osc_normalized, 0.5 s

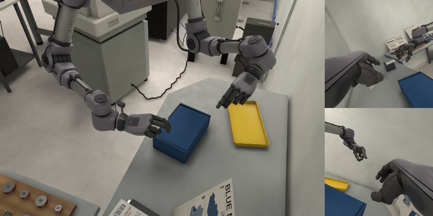R 406 -166 993, 44 64 -63, 62 29 73, 36, tips 15 21 124, 23 73 126, 5 72 125, -11 40 66, -27 37 60. L 483 58 1058, -8 -52 -85, -38 81 -45, 13, tips 17 -47 123, 25 -100 126, 5 -49 125, -11 -41 60, -27 -38 55. Base. Camera 868 -522 1695, -56 43 -71, 60 80 1

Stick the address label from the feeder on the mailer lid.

[0.155, -0.614, -0.313, -0.102, -0.021, -0.149, 0.24, 0.000, 0.000, 0.000, 0.000, 0.000, 0.000, 0.000, 0.000, 0.000, 0.000, 0.000, 0.000, 0.000, 0.000, 0.000, 0.000, 0.000, 0.000, 0.000, 0.000, 0.000, 0.73, 0.000, 0.000, 0.000, 0.000, 0.000, 0.000, 0.000, 0.000, 0.000, 0.000, 0.000, 0.000, 0.000, 0.000, 0.000, 0.000, 0.000, 0.000]
